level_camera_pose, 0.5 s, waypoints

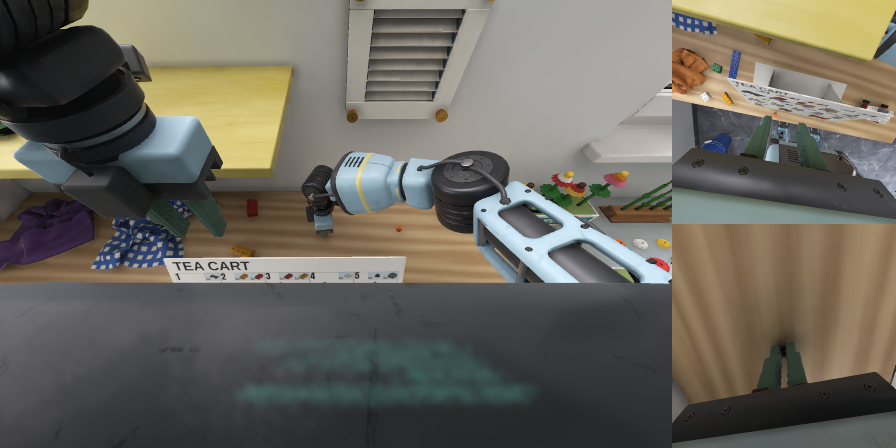R -37 604 368, 0 100 0, 13 0 -99, 9. L -162 220 142, 0 100 0, 100 0 0, 35. Base. Head 0 57. Camera 622, 0 84 55, 100 0 0
R491651342500600500513500401009 L460555285500600500600500500035 B500500500 E500500

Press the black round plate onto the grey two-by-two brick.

R492648342500600500513500401000 E500499
